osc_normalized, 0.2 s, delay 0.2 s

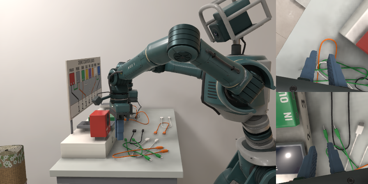R 495 -7 105, 7 -3 -100, -99 -13 -6, 22. L 480 218 93, 4 1 -100, 39 -92 0, 22. Base. Camera 311 1211 392, 10 -99 -14, -100 -9 -3

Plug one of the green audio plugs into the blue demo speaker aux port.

[-0.014, -0.001, -0.174, -0.046, -0.041, 0.077, 0.71, -0.027, -0.006, -0.185, 0.041, -0.076, 0.014, 0.60, 0.000, 0.000, 0.000]
